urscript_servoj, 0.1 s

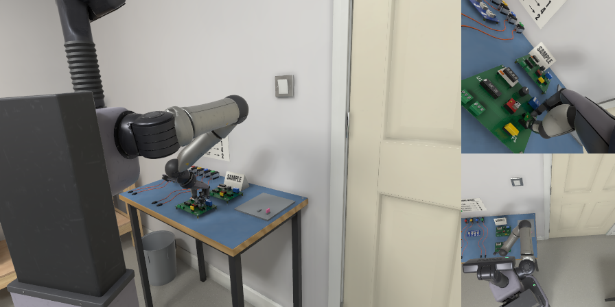R joints 100 30 42 127 40 80 -37, 403 -103 40, 3 -2 -100, 86 -50 4, 0, tips 12 30 104, 13 47 106, 5 38 53, -8 35 47. Torso joints 747. Base. Camera -525 -531 495, 92 29 -25, 28 -96 -7
servoj([1.7532, 0.5262, 0.7327, 2.2151, 0.6975, 1.4024, -0.6460])
rq_move(255)
set_thumb([0.012, 0.030, 0.104])
set_index([0.013, 0.047, 0.106])
set_middle([0.005, 0.038, 0.053])
set_ring([-0.008, 0.035, 0.047])
set_torso([0.747])
set_base([0.000, 0.000, 0.0000])

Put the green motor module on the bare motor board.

servoj([1.7367, 0.5178, 0.7276, 2.1960, 0.6894, 1.3928, -0.6427])
set_thumb([0.014, 0.040, 0.102])
set_index([0.015, 0.038, 0.102])
set_base([0.000, 0.000, 0.0003])
